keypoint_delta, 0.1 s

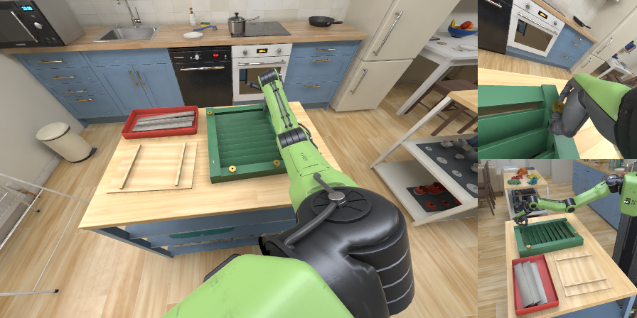R 154 488 709, 0 100 0, 50 0 87, 13, tips 18 28 106, 18 67 108, 6 44 71, -10 41 64. Base. Head -35 52. Camera 540, 0 79 62, 100 0 0

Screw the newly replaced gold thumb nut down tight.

R500500500498500495502500503t493499500i507501500m500500499r500500500 B500500500 E500500
